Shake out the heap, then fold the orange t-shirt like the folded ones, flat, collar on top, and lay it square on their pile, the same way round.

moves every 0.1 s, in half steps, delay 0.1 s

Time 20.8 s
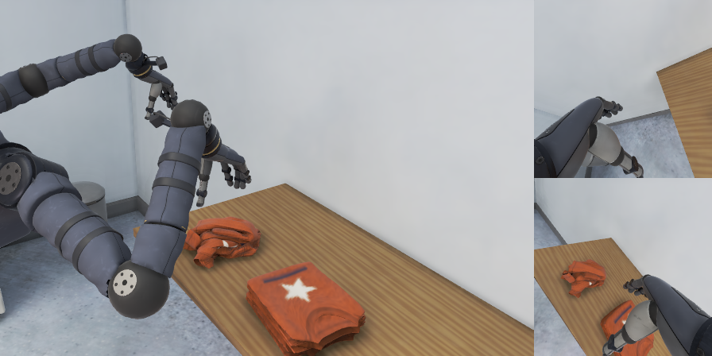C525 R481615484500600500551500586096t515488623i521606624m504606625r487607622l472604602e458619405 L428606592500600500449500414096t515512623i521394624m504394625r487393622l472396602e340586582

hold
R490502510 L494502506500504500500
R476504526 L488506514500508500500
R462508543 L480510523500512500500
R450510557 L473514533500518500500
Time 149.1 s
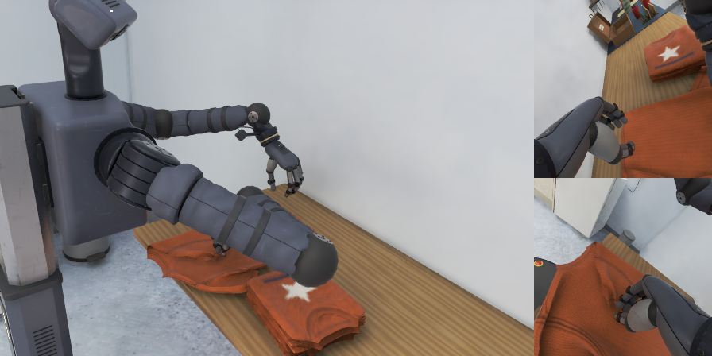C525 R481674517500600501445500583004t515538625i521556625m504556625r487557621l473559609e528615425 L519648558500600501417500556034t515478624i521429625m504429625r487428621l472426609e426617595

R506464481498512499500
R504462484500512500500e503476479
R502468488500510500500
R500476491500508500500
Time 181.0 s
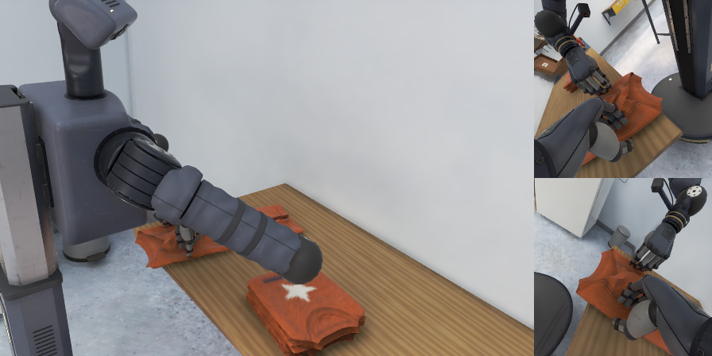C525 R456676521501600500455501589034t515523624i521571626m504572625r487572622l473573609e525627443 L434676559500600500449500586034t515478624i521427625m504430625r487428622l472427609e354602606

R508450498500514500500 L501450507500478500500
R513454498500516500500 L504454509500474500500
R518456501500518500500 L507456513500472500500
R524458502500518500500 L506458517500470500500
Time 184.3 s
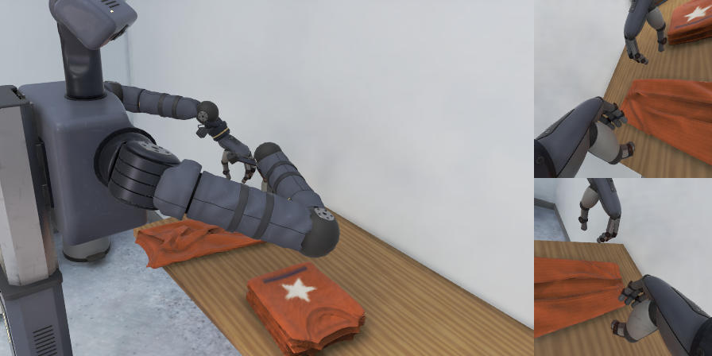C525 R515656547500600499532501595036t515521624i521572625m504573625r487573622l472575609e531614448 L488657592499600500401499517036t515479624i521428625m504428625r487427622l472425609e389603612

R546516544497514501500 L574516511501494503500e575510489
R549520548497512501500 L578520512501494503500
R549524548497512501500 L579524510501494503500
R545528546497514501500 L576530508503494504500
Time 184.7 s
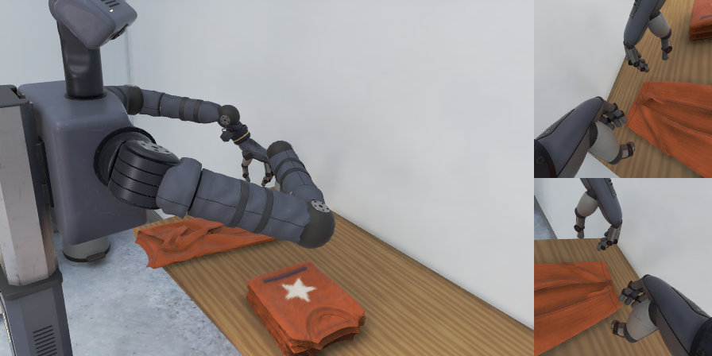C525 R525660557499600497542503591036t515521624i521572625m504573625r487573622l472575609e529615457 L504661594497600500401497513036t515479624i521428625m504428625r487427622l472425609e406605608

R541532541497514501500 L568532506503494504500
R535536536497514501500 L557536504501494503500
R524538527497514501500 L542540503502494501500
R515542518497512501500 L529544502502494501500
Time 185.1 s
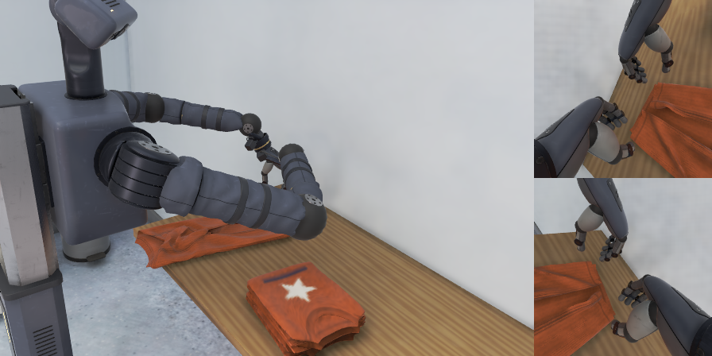C525 R533668565497600495551506586036t515521624i521572625m504573625r487573622l472575609e526617467 L518668595494600500401494509036t515479624i521428625m504428625r487427622l472425609e419609602

R507552508e489514515 L513552501501496503500
R503558502500504500500 L503556499
R500552500497502501500 L500552500502500501500
R498540499 L499542502502500501500e510512490
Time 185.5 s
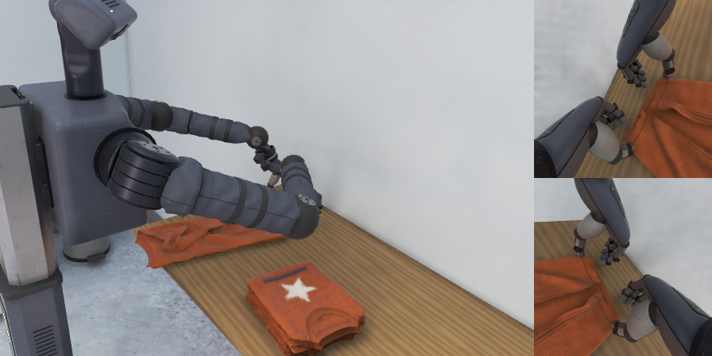C525 R535679567496600493555508583036t515521624i521572626m504573625r487573622l472575609e523621469 L521679595492600500401492506036t515479624i521428625m504428625r487427622l472425609e423614598

R500522500 L500524500
hold
hold
hold
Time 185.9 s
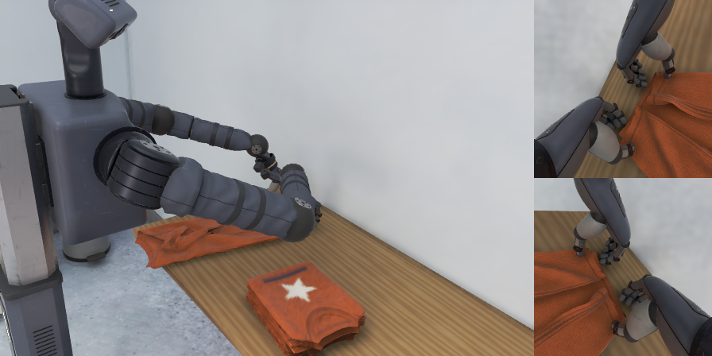C525 R535683567496600492555509583036t515521624i521572625m504573625r487573622l472575609e522622470 L521683596492600501401492506035t515479624i521429625m504428625r487427622l472425609e424615597

Li500498500
Rt500504500i500495500m500496500r500495500l500496500 Lt500496500i500503500m500503500r500505500l500504500
R498502499t500505500l500495500 L498504499t500495500m500504500l500505500
Ri500494500m500496500r500494500l500495500 L497504498m500504500r500505500l500505500
R497502498t500504500i500494500m500496500r500494500l500495500 L492504498t500495500i500504500m500504500r500505500l500505500
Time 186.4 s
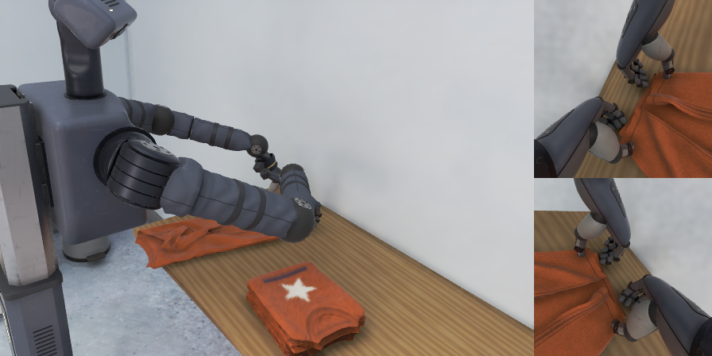C525 R535683567496600493555509583029t515525624i521568626m504569625r487569622l472571609e522622470 L521683595492600501401492506030t515475624i521430625m504431625r487431622l472429609e424615597

R495502497t500504500i500494500m500496500r500494500l500495500 L492504498t500496500i500504500m500504500r500505500l500505500
R493502496t500504500i500494500m500496500r500494500l500495500 L492504498t500496500m500504500r500505500l500505500
R493502496t500505500i500494500m500496500r500494500l500495500 L493504496t500496500i500504500m500504500r500505500l500506500
R495502497t500504500i500494500m500496500r500494500l500495500 L491504495t500496500i500504500m500504500r500505500l500506500
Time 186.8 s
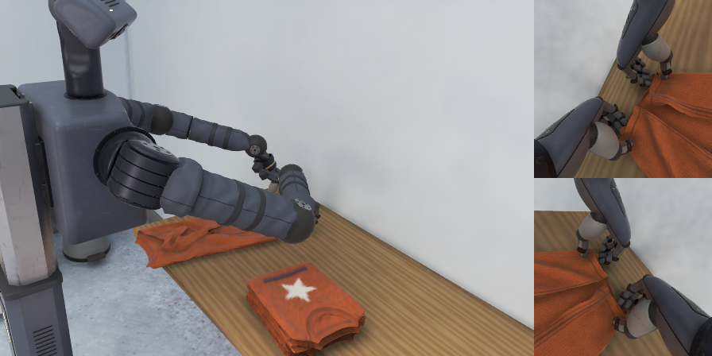C525 R534683566496600493555509583019t514529624i521562626m504565625r487562622l472565609e522622469 L520683595492600501401492506021t515471624i521434625m504435625r487437622l472435609e422615598

R495502497t501504500i500494499m500496500r500494500l500495500 L490506497t500496500i500504500m500504500r500505500l500506500
R493504496t501505500i500493499m500496500r500494500l500495500 L492506498t500495500i500504500m500504500r500506500l501506500
R493504496t501505500i500494500m500496500r500494500l500495500 L492506498t500495500i500505500m500504500r500506500l501506500
Rt501505500i500495500m500495500r500494500l500494500 L492506498t500495500m500504500r500506500l500506500
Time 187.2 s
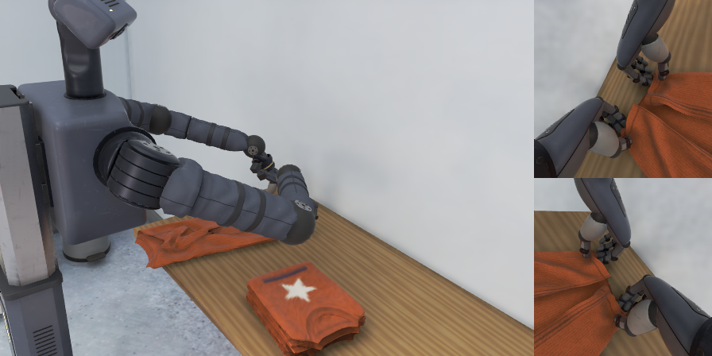C525 R532683565496600493555509583009t514534624i521555625m504560625r487555622l472559609e522622468 L519683594492600501400492506012t514466624i521437625m504440625r487444622l472443609e421615599

R498504499t501505500i500494499m500495500r500494500l500494500 L494506499t501495500i500505500m500504500r500506500l500506500
Rt501505500i500493498m500495500r500495499l501494500 Lt501495500i500505500m500505500r500506500l500506500
Rt501506500m500495500l501495500 Lt501494500i500506500m500505500r500505500
Rt501502500m500495500 Lt500493500i500507500m500506500
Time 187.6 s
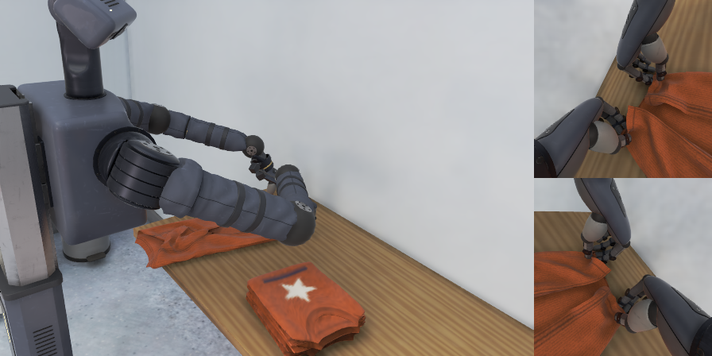C525 R532683565496600493555509583002t514536625i522551626m504555626r487548622l472552610e523623468 L518683594492600501401492506004t515462625i521441626m504444626r487451622l472450610e421615599

Rt501502499i499498499m500494499 Lt500492499i500508499m500506499
Rm500493499 Lt500495499i500509498m500507499
Rt501511497i499496498m500497498 Lt500497499i500510498m500507499
Rt503523492i498489496m500496497 Lt502483494i499511496m501505497
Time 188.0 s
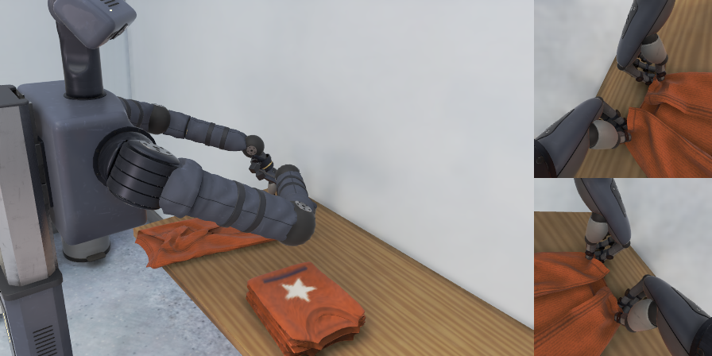C525 R532683565496600493555509583000t514536625i522551626m504550626r487547621l473549609e522623468 L518683594492600501401492506000t515461626i521445627m503448627r487453622l472451609e421615599

Rt505534485i498483493m501493495 Lt503470488i499517493m501508495
Rt505536483i498481491m501491495 Lt505460481i498521490m501510493
Lm501511494
R499500497i500480491 L495500497t504463482
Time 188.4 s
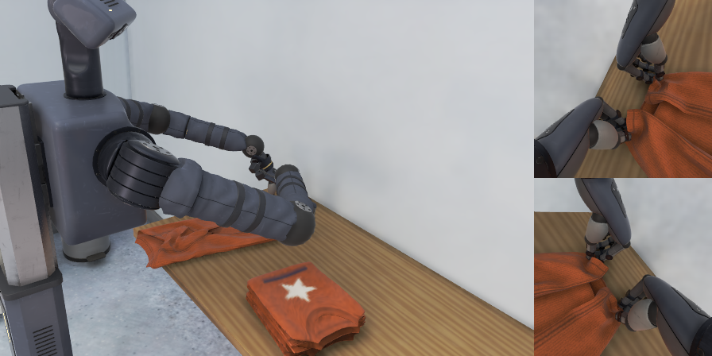C525 R531683565496600493555509583000t513539625i519552626m504551625r487547621l473549609e522623468 L518683594492600501401492506000t515459625i523445627m502450625r487453622l472451609e421615599

R494492494503500499500 L490494497500500500500
R486480492504500497500 L483482493499500497500
R479472488504500497500 L478472490500500496500
R476468486504500497500t506534483 L476468486500500496500
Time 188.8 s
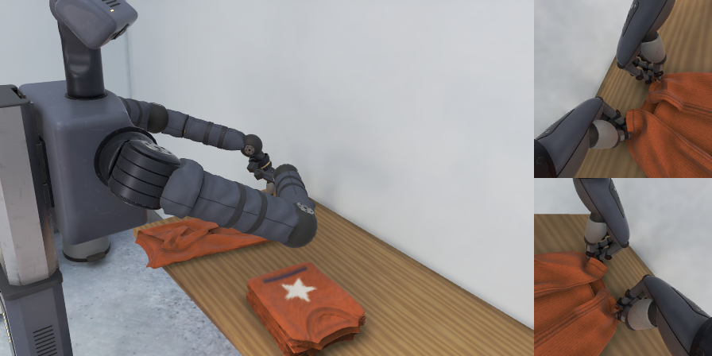C525 R529680564497600494555507583000t513540625i522552626m504552625r487547621l473549609e524622465 L515681593493600501400493506000t515458625i522445627m503450625r487453622l472451609e416613602

R476470486504500497500 L476470486500500496500
R477470487504500497500 L475472488
R477472487m501490495 L475472488499500497500
R473472487503500499500 L476472486499500497500
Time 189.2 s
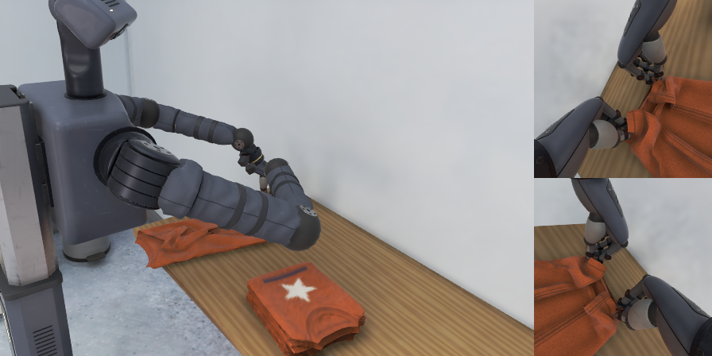C525 R524674561499600497555503583000t513541625i522551626m504552625r487547621l473549609e525621462 L510674590496600501400496506000t515458625i522445627m503450625r487453622l472451609e409611605

R472472484503500499500 L474472485499500497500
R474474485503500499500 L471474486499500497500
R474474485503500499500e507490492 L472474484499500497500
R476480486501500498500 L477478487499500497500e476488510
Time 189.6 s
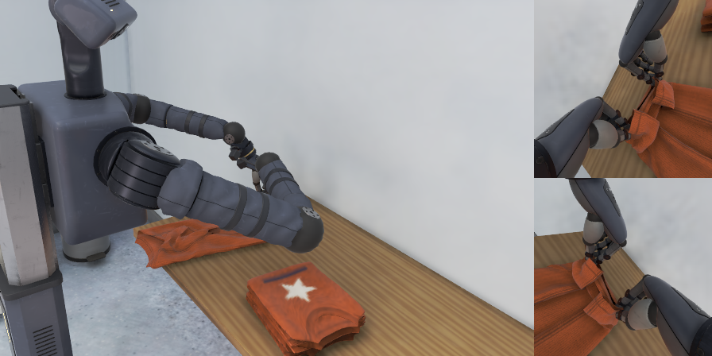C525 R518668558500600499555501583000t513541624i522551626m504552626r487547621l473549609e526620459 L504669587499600501400499506000t515458625i522445627m503450625r487453622l472451609e403609608

R481484489 L483484490e482486508
R490492494500500500500 L490492494
hold
L500500500
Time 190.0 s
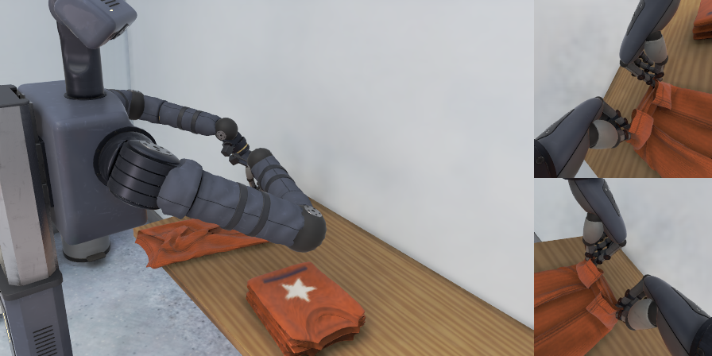C525 R515665556500600500555500583000t513541624i522551626m504552626r487547621l473549609e527620458 L501666585500600501400500506000t515458625i522445627m503450625r487453622l472451609e401608609

hold
hold
R490490494 L490490494
R477478487501500498500 L479480488499500497500
